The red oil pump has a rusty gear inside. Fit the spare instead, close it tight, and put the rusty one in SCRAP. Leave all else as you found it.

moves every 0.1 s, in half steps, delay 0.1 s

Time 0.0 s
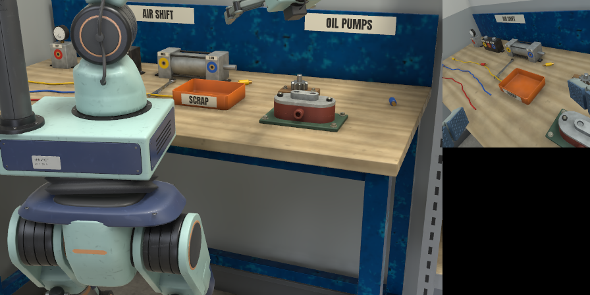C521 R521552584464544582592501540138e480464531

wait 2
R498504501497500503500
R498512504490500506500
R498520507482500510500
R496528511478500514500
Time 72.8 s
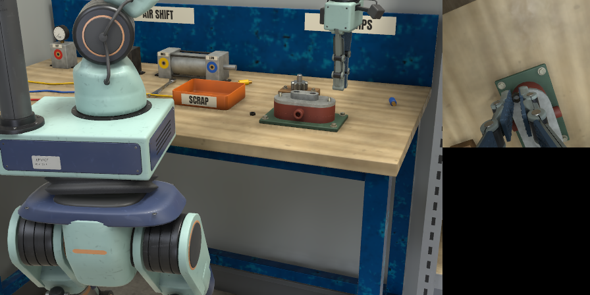C521 R572593597500600500450500413012e515488544

R558536500500506500500
R537556500500506497500
R518562500500506497500
R506558500
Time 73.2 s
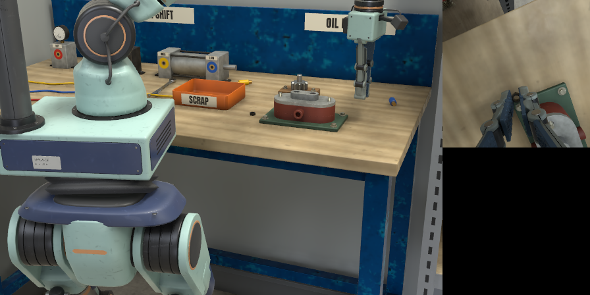C521 R583603597499600500447500416012e522498547

R500550500
R500538500502502499500e512516498
R500528500e509514498
R500518500e506510500
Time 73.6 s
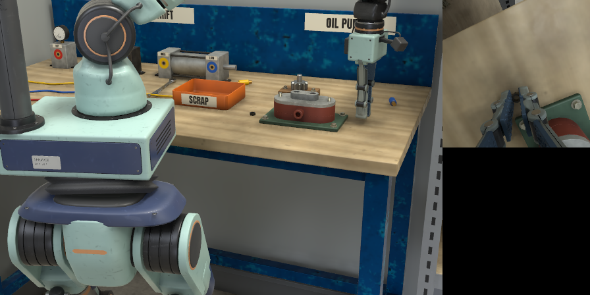C521 R583612597500600500445500416012e524502547

R497510500e503504500
Re501500502
R500500500
hold
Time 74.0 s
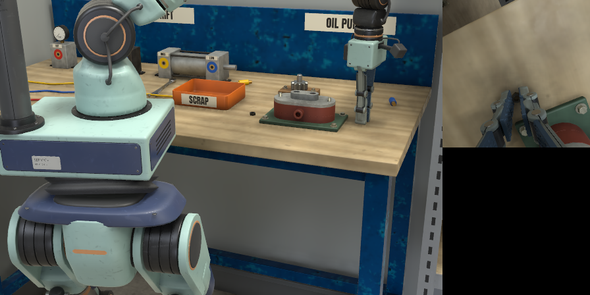C521 R583614597500600501445500416012e524502547

R500500500500500500514
hold
hold
hold
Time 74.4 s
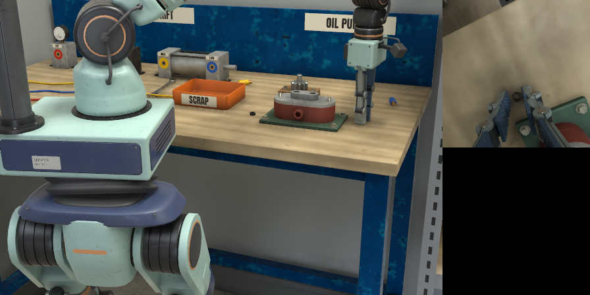C521 R583613597500600501445500416026e524502547

hold
hold
R500490500500500500514
R500474500
R500458500497498497500
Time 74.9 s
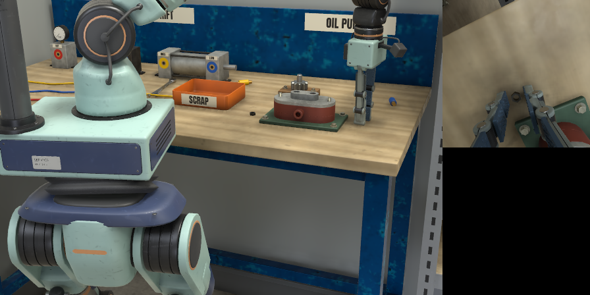C521 R583612597500600500445500416030e524501547

R500450500496496493500
R498438501495496488500
R488426502494494487500
R457438508491490484500
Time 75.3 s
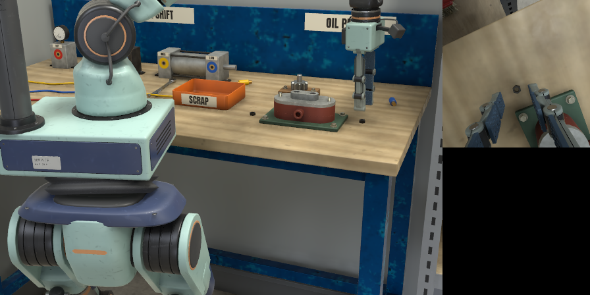C521 R583599597507600498448501415040e517491547

R428458514490490482500
R414478516489492483500e432440513
R414492516490492485500
R421500515491492487500
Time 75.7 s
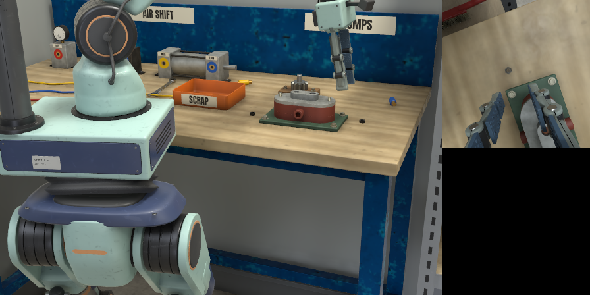C521 R567591600520598491454502411040e502478550

R428502514492494488500
R442502510494496492500
R452500509495496494500
R465500506496496495500
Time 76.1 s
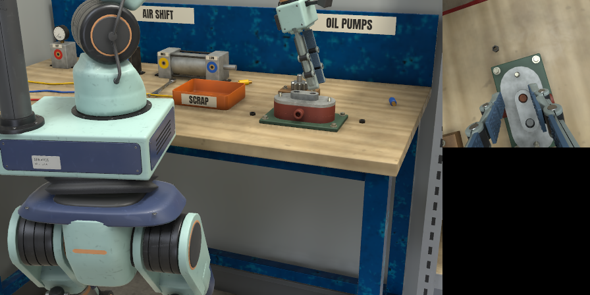C521 R553591603529595487458501409040e492473554

R474500504497498497500
R486500502
hold
hold
